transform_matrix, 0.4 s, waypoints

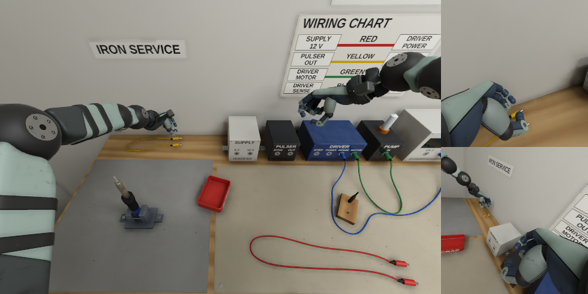R 543 -232 256, -19 39 -90, 90 43 0, 12, tips 14 22 91, 14 57 92, 5 37 62, -9 34 55. L 703 166 94, 12 -49 -87, -98 -22 -1, 11, tips 14 -23 91, 14 -56 92, 6 -37 62, -8 -34 55. Base. Head 0 45. Camera 136 -4 569, 70 0 -71, 0 -100 0
right matrix: -0.385 0.903 -0.189 0.543 0.814 0.429 0.392 -0.232 0.435 -0.003 -0.900 0.256; gripper: 0.012; thumb: 0.014 0.022 0.091; index: 0.014 0.057 0.092; middle: 0.005 0.037 0.062; ring: -0.009 0.034 0.055
left matrix: 0.186 -0.975 0.118 0.703 -0.846 -0.220 -0.486 0.166 0.500 -0.009 -0.866 0.094; gripper: 0.011; thumb: 0.014 -0.023 0.091; index: 0.014 -0.056 0.092; middle: 0.006 -0.037 0.062; ring: -0.008 -0.034 0.055
base: 0.000 0.000 0.000
head: 0.000 0.787

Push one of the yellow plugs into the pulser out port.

right matrix: -0.385 0.903 -0.189 0.543 0.815 0.429 0.390 -0.230 0.433 -0.004 -0.901 0.257; gripper: 0.011; index: 0.014 0.056 0.092
left matrix: 0.185 -0.976 0.117 0.703 -0.845 -0.219 -0.489 0.168 0.502 -0.009 -0.865 0.093; thumb: 0.013 -0.022 0.090
base: -0.001 0.071 -0.004
head: 0.001 0.787
